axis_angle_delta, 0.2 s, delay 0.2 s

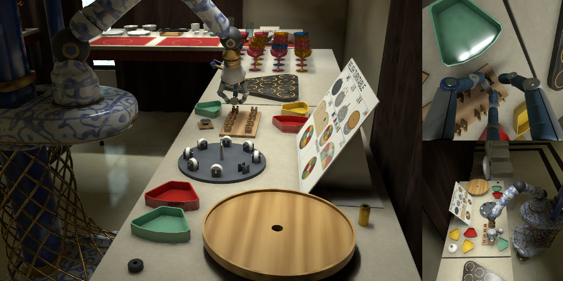R 514 322 65, 0 34 -94, 87 46 17, 31, tips 0 -25 146, 18 10 144, -21 14 146. Base. Camera 714 -1252 574, -17 90 -39, 98 17 -2

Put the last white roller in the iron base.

position: -3.7 -2.6 1.6; rotation: -0.49 0.80 0.34 0.2; gripper: 1.6; thumb: 0.0 0.3 -0.1; index: -0.1 -0.1 0.0; middle: 0.2 -0.4 -0.1
